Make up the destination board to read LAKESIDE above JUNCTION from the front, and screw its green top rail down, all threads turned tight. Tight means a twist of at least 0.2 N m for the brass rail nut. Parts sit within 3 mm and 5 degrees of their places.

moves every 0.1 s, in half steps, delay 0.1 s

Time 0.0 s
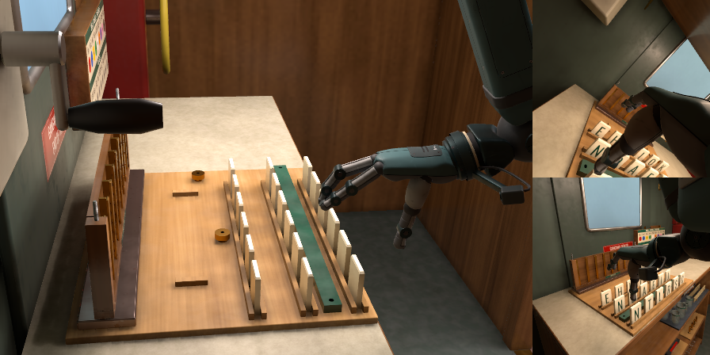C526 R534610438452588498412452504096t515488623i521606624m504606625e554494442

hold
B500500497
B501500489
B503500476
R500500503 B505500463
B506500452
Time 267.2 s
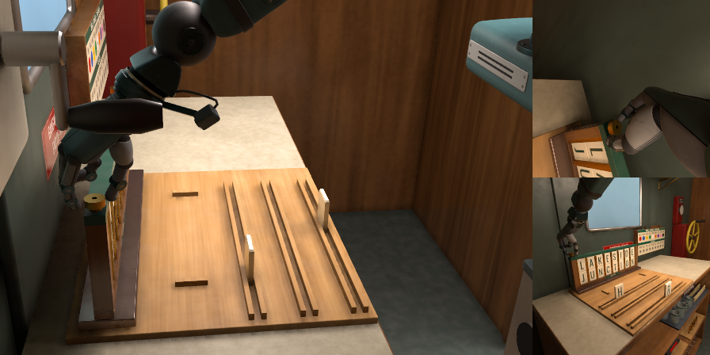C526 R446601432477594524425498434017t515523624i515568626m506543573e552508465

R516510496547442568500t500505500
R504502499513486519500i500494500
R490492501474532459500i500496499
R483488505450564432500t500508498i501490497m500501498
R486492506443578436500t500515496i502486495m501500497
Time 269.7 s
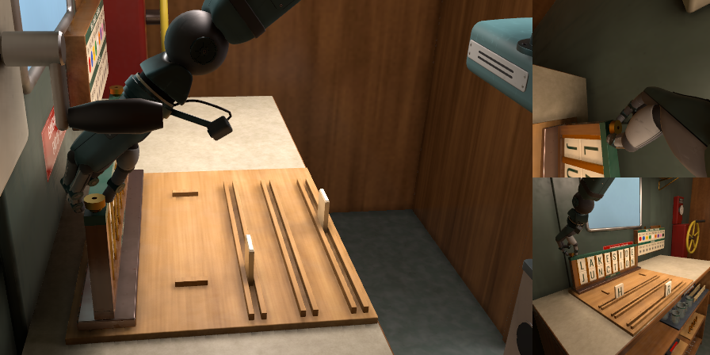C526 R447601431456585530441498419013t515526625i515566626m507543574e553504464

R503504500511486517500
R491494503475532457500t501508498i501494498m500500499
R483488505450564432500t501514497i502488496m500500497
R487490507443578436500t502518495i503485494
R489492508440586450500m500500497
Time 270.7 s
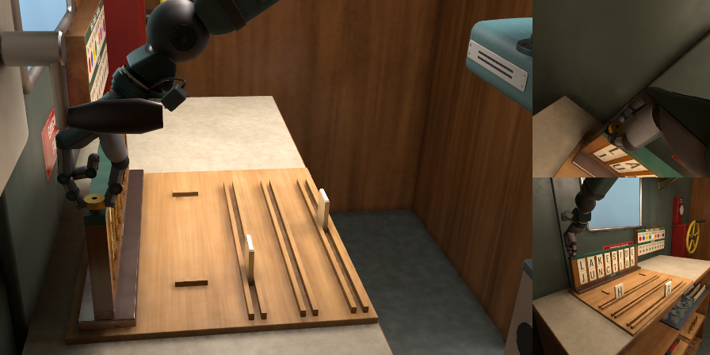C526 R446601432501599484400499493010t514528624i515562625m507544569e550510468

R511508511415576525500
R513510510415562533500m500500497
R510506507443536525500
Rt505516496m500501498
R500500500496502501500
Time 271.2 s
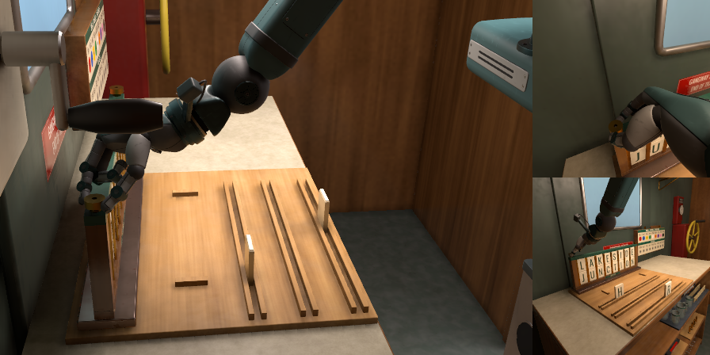C526 R447601433462566435413500550010t514528624i516563626m507544565e551505470

R500498500
hold
R499498499507496499500t503512497i501487496m500500499
R494494494538478485500t501504499i500496499
R489490491570454471500t500499500i500501500m500500501
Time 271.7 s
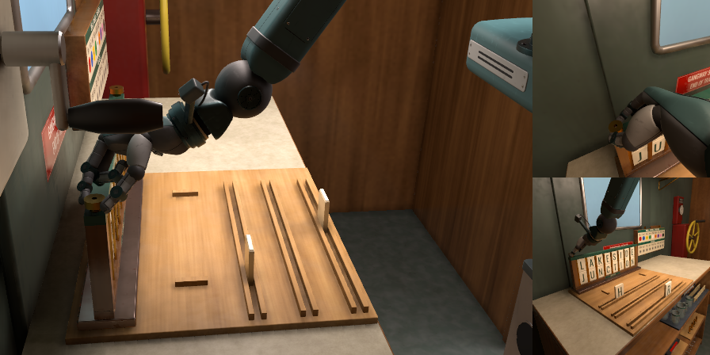C526 R447601433462566435414500550010t514528624i516563626m507545564e551505470

R489490489584434471500t500497500i501504500m500500501
R490492487584422480500t500496500i501505500
R496494487578414494500t500494500i500508500m500499504
R502496487572408505500i499506500m500500506
R504498487568406518500t500498500i499503500m499500506
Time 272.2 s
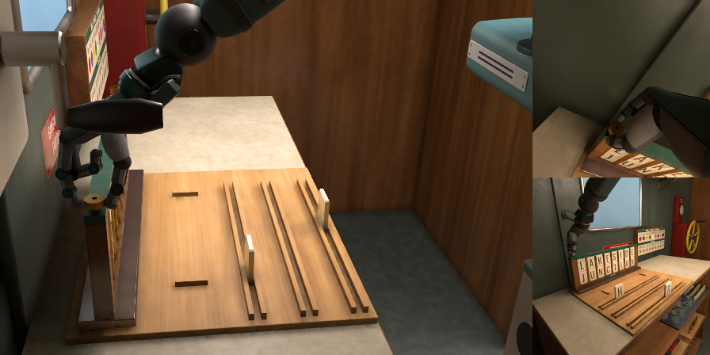C526 R446601432500599489401499486020t514522624i516570626m507544566e550511467

R509502489565408529500t501507500i499495500m499500507
R511502489562412543500t501507500
R514506492559418554500i500494500
R516508496556428568500t500501500i500494500
R516510499547444568500i500494500
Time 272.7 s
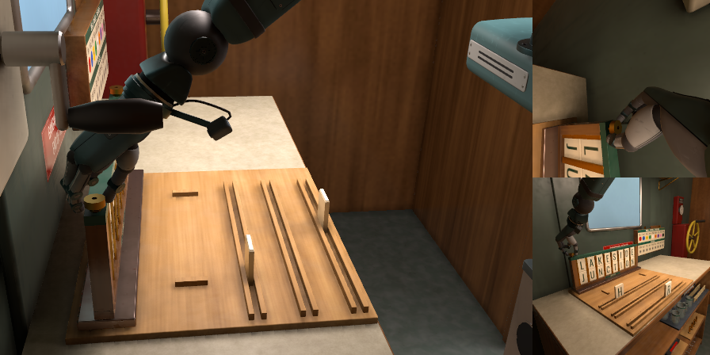C526 R447601431457585530441499420014t515526625i515566626m506544574e553504464

R504502501513486519500i501494500
R490494501475532457500t500506499i501494498
R483488505450564432500t501512497i502488496m500500497
R486490508443578436500t501518495i502485494
R490494510440586450500m500500497
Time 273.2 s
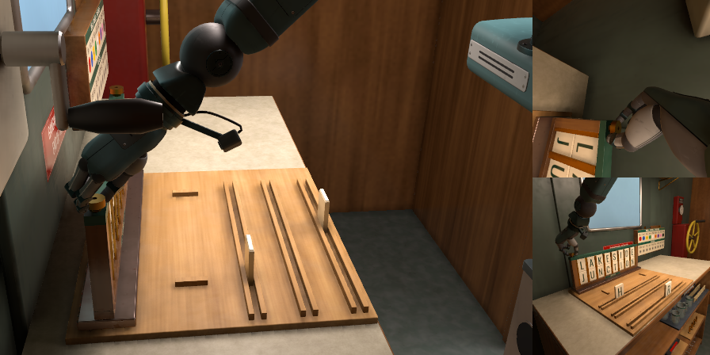C526 R446601431470592527431499428011t515527624i516563626m506544573e551509465

R493496510438590463500i502484495m500500497
R497496511434594475500m500500497
R501498513431594487500t503517496m500500497
R506502514426590499500
R508504514421584511500m500500497
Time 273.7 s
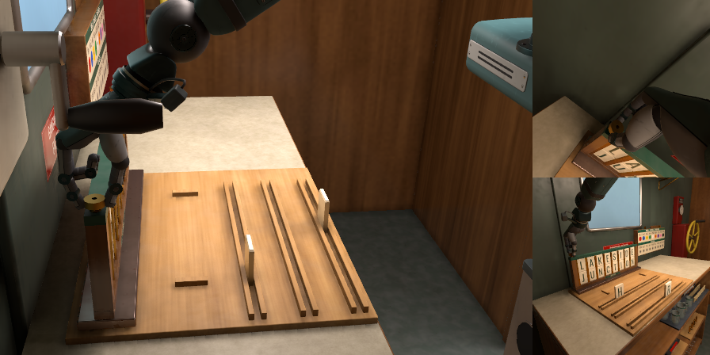C526 R446601432499597477400499501011t514528624i515562626m506544568e551507469

R511508511415574525500
R511508509422558529500t503512497i502488496
R501502501480514508500t501504499i501496499m500500501
R492494494545468481500t500499500i500501500m500500502
R489490489581436474500t499497500i499503500
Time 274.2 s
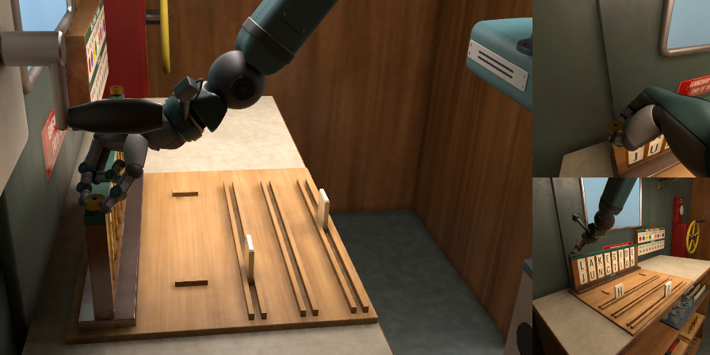C526 R447601433469573440411499545011t515527625i515563626m506544566e551504470

R492492486584420480500t499495500i499505500
R496494487578414494500t500493500i500509500m500500502
R499494487572408505500i500507500m500499504
R504498487568406518500t501500500i500504500
R509502489565406529500t501508500i500493500m500500505
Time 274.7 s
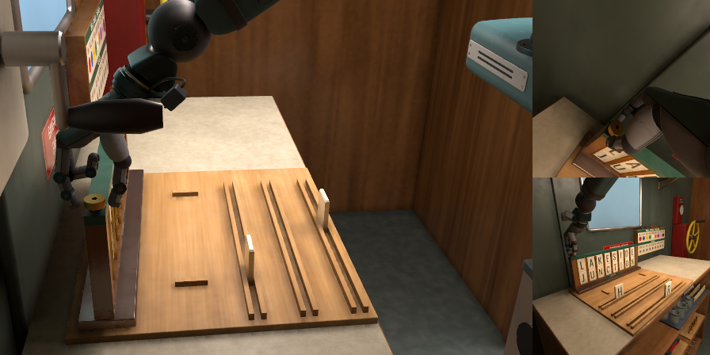C526 R446601432500600495403499478022t514520625i515571626m506544570e550511467

R511502489562412543500i500493500
R514504492559416554500t500507500i500493500
R516508496556426568500t500501500i500493500
R514510497546444570500i501493499
R504502501511486517500t501506498i501494498m500500499
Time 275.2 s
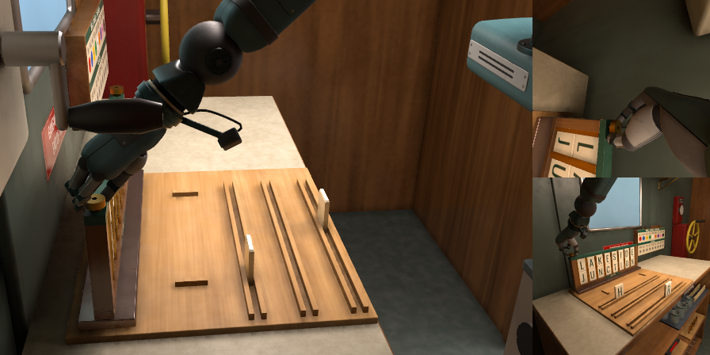C526 R447601431442575532450499413013t515526625i515564626m506544574e553504464

R491494503475532457500t501513496i502490496m500500497
R483488505450562432500t501518495i502485495
R487490507441578437500i502485495m500500497
R489492508438586451500m500500497
R491494511438590463500m500500497
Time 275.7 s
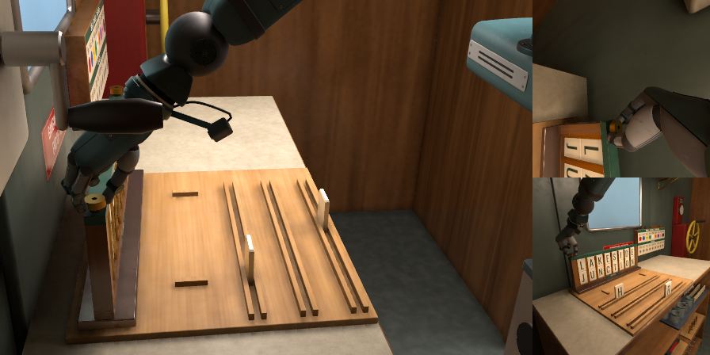C526 R446601431477594524425499433010t515528624i515563625m506544572e552509465

R496496513434592475500m500500497
R500498514431594487500
R506500514425590498500t503516495m500500497
R508504514421584511500t503515496i502487496m500500497
R510508513415574525500t503513497i502488496m500500497
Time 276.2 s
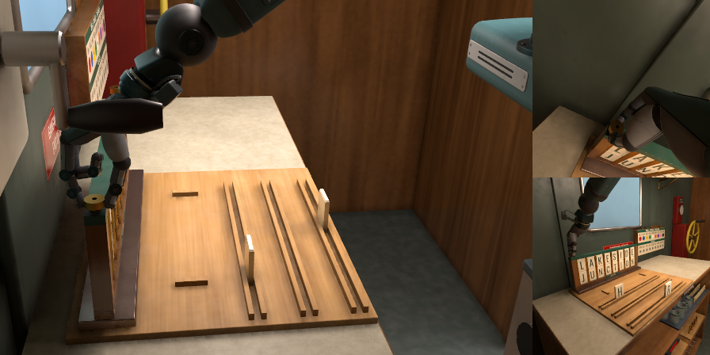C526 R446601432496596471400499509010t514528624i515562625m506544568e551507469

R511510511416560532500t503511497i502490497m500500497
R510506507443536522500t503510498i501491498m500500497
R503502503476514510500t503511497i501489497m500501498
Rt503513497i502487496
Rt503511497i502489496
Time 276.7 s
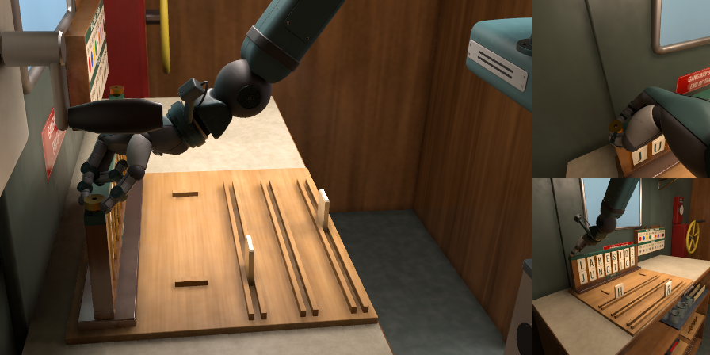C526 R447601433461565434414500551011t514528624i515563626m507545563e551505470

R499498499506496497500t502509498i501491497
R494494494537478483500t501503499i500497499
R490490490570454471500t500499500i500501500
R489490489585434473500t500497500i500504500
R492492489582422481500t500495500i500505500
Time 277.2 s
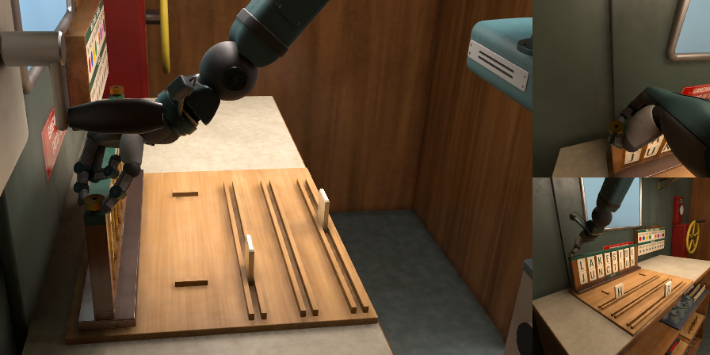C526 R446601432483586453405498531013t515526624i515564625m507545563e551505469

R497494489578414494500t500494500i500508500m500500502
R502496487572408505500t500495500i500506500m500498507
R504498487568406518500t500499500i500503500m500499508
R507502487565408529500t501507500i500496500m500499509
R510502490562412543500t501506500
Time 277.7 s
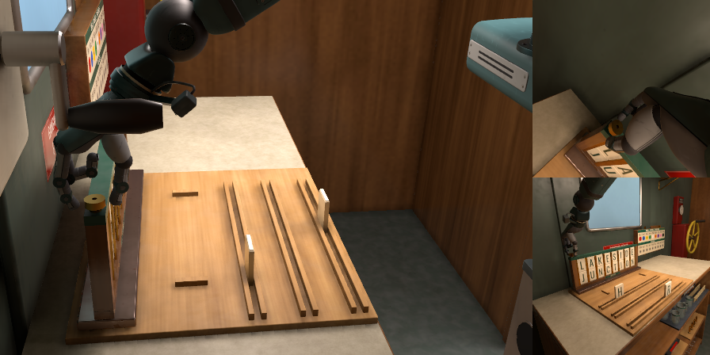C526 R446601432496600507408499462023t515520624i515572625m507544569e550512467

R514504492559416554500t500506500
R517508497556426568500t500499500i500495500
R516510499547444568500t500499500
R504504501511486517500i500495500
R490494501475532457500i500495500
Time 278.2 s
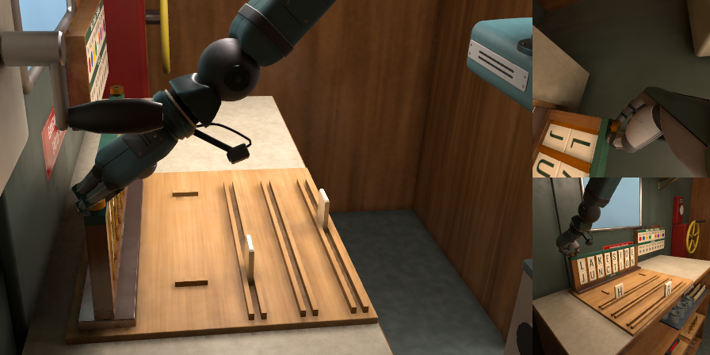C526 R447601431437571532454499411015t515524624i515565625m507543574e553504464

R483488505450562432500t500503499i500497499
R487490507443578436500t500508499i501493498m500500498
R491494508440586450500t501514497i502488496m500500497
R493496510438590463500t502516496i503486495
R497498511434594475500i502486495m500500497
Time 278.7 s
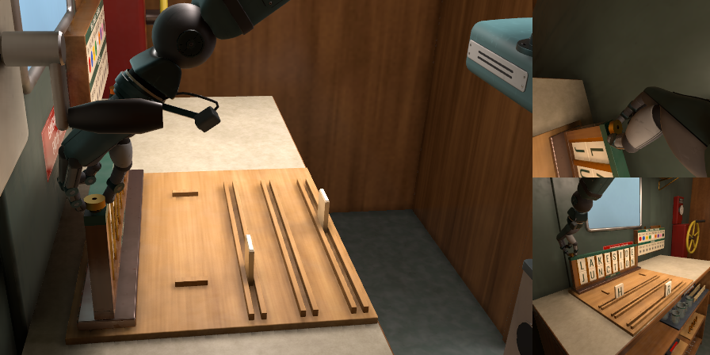C526 R446601432488598517416499446012t514526624i515563625m507544572e551511466

R501500513431594487500t504516496i502485495m500500497
R504500513426590499500m500500497
R507504513421584511500m500500497
R511508511415576525500
R513508510420558530500t504512497i502489497m500500498
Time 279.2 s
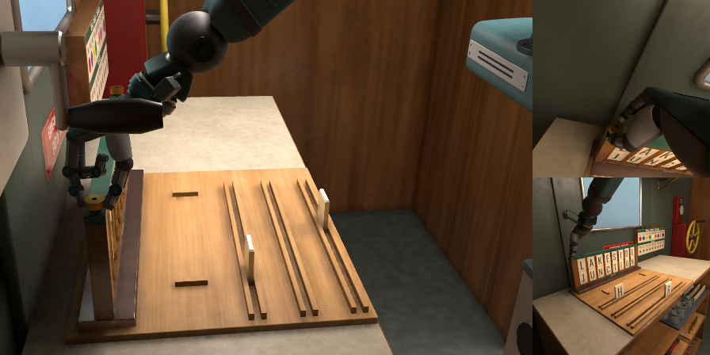C526 R446601433484587454405499530010t513527624i515562625m507544568e551504470

R504502501480514508500t501504499i501496499m500500501
R493494493545468481500t499498500i500501500
R489490489581436474500t499496500i500503500
R492492486584420482500t499495500i500505500
R496494487578412494500t501495500i500507500m500500502
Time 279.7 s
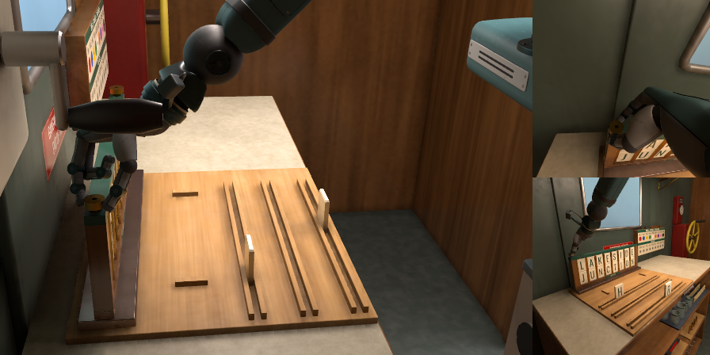C526 R446601432492593464402498518015t514524624i516565625m507544568e551508469

R500494486572408505500t501497500m500499503
R504498487568408518500t501500500m499500505
R509500489563408530500t501506500i500496500m499500505
R510502490562410543500
R514504492559416554500
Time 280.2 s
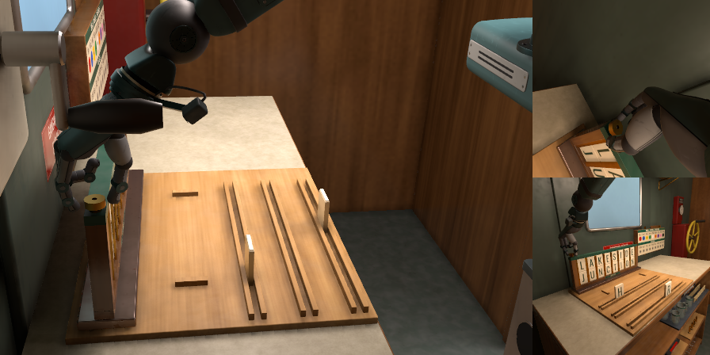C526 R446601432483597520420499440017t515524624i516569625m506543574e551509465

R516510496556426568500t500499500i499495500
R516510499547444568500
R504502501511486517500i500495500
R490492501474532459500t500501500i500499500
R483488505450562432500t501505499i501495498m500500499
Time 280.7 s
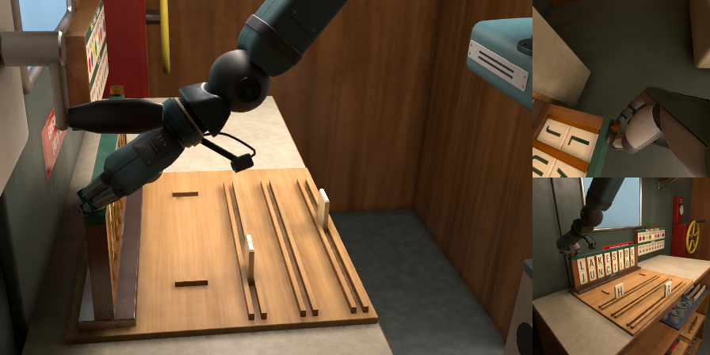C526 R447602431437571532454499411015t515524624i515564626m506543575e553504464

R487492507443578436500t501511498i501490497m500500497
R491494508440586450500t501515496i502484495
R493496510438590463500m500500497
R497498511434592475500t503515496m500500497
R501498513431594487500m500500497
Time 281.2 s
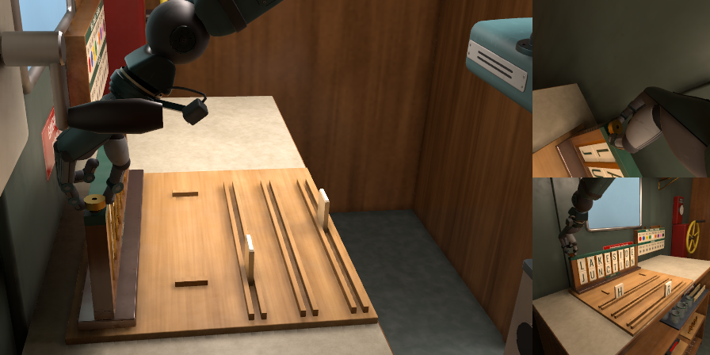C526 R446601432496600507408499460011t513527624i515562625m506544572e550512467

R507500513426590499500t505515496m500500497
R508504511421584511500m500500497
R511508509415574525500
R513510507415562533500m500500497
R510506504443536525500
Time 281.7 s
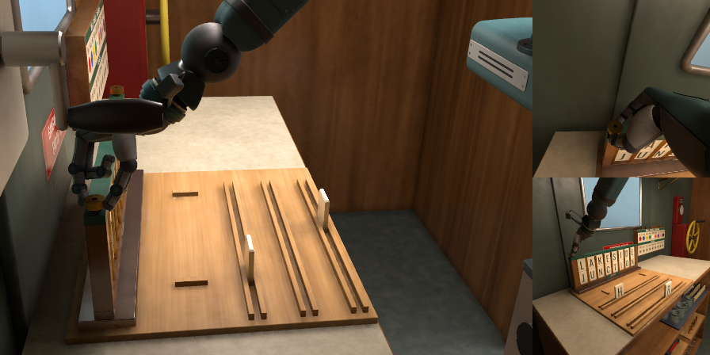C526 R447601433473578444409499541010t512527623i515562625m506544567e551504470

R503502500476514512500t506514497m500500497
hold
hold
R493494490538478485500t505511498i502489497m500501499
R489490486572452471500t502504499i501496499m500501500
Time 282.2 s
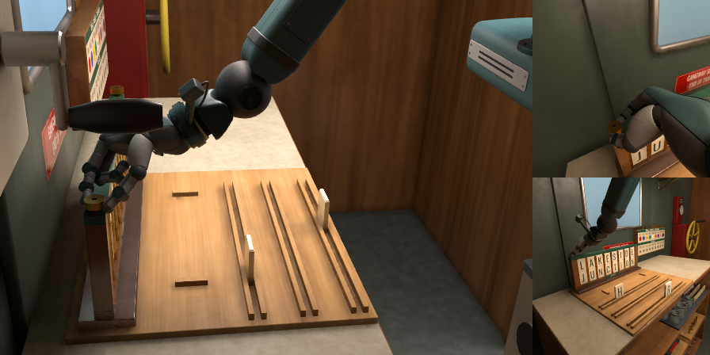C526 R447602434462566435414500551010t513528624i515562625m506544564e551505470

R489488483587430471500t499499500i500501500m500500501
R490492482585420481500t499497500i500503500
R496494482579412495500t500495500i500505500
R502496484573406506500t501494500i500508500m500498503
R504498487569406519500t502496500m500498504
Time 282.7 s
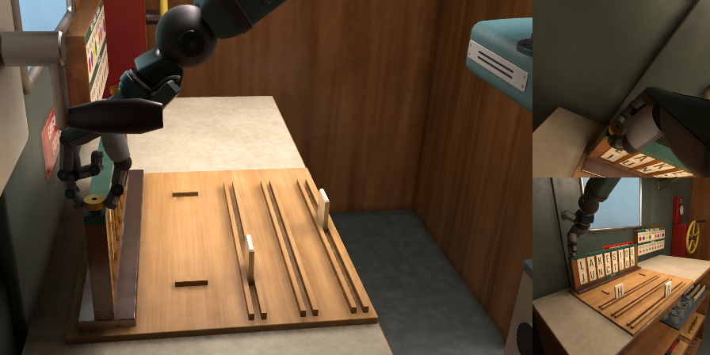C526 R446601432500599489401499486017t512523624i515566625m506544565e550511467

R509502489565408529500t503506500i500495500m500500509
R511502489560412542500t502506501i500495500
R514504492559416554500i500494500
R516508496557426570500t500499500i500494500
R516510499549442570500
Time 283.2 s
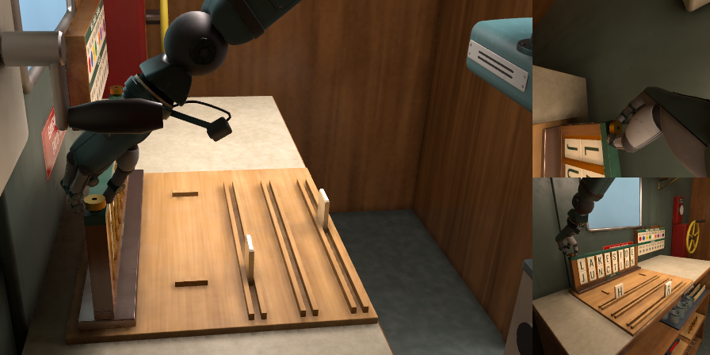C526 R447601431464589529435498424014t515525625i515565626m506543574e552506465

R504502501511486517500i500494500
R491494503474532456500t500507499i501494498
R483488505450564432500t501514498i502488496m500500497
R487492507443578436500t502518496i503484494
R490494510440586450500t502516496m500500497
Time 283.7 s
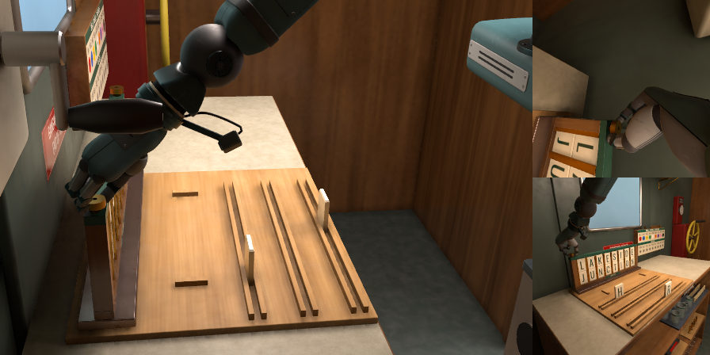C526 R446601431463588529436499423011t515527624i515562626m506544574e552506465

R493496510438592463500t502516496i503483494m500500497
R497498511434594475500m500500497
R501500513431594487500m500500497
R506502514426590499500
R508504514421584511500t505516496m500500497
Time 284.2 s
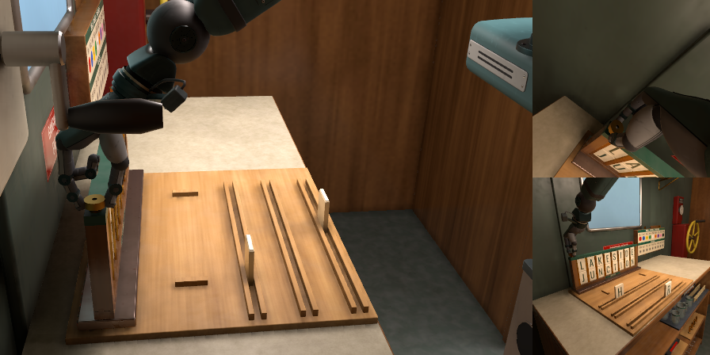C526 R446601432501599484400499493010t513528624i516562626m506544569e550510468

R511508511415574525500
R511508509422558532500t504512497i501488496
R504502501480514508500t501504499i500496499m500500501
R493494493544468482500t499499500i500501500m500500502
R490490487579436475500t498497500i500503500
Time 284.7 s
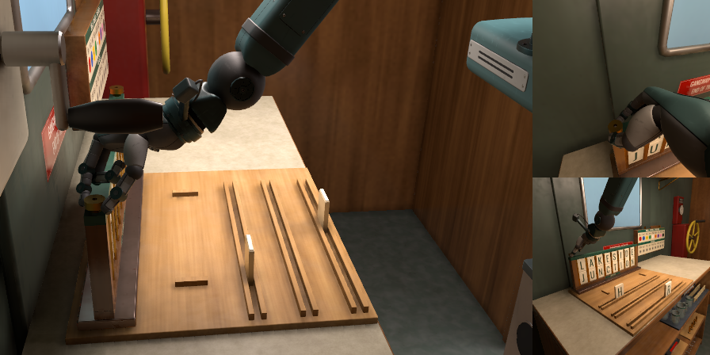C526 R447602433473577443409499542011t514527624i516562626m507544566e551504470

R493490487584420482500t499495500i501505500
R496494487578412494500t500494500i500509500m500500502
R500496486572408505500t501495500m500499504
R504498487568408518500t502500500i499504500m500500505
R509500489565408529500t502508500i499494500m500500505
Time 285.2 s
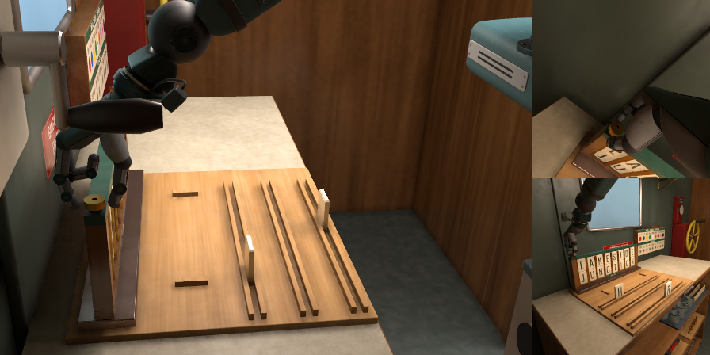C526 R446601432499600501405499469023t514520625i516572626m507543570e550512467

R513502490562410543500t501507500i499494500
R514504492559416554500t501506500i500493500
R516508496556426568500t500501500i500493500
R514510497547444568500i500493500
R504504501511486517500t500502499i500497499
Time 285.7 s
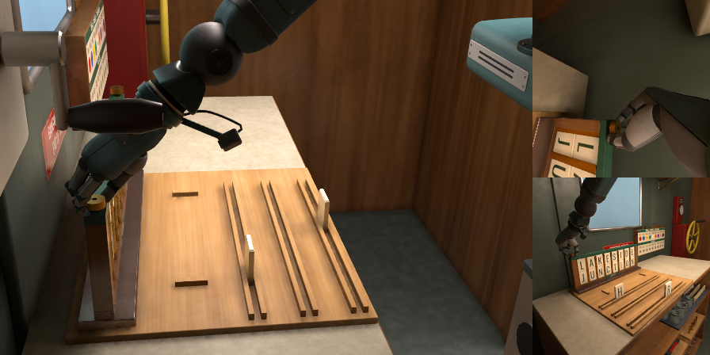C526 R447601431449580531446498416013t515526625i515565626m507544574e553504464

R491494503475532457500t500508498i501493497m500500499
R483488505450562432500t501514496i502487495m500500497
R486490508443578436500t502517495i503483494
R490492510440586450500i503484495m500500497
R493494510437592464500t501516496m500500497
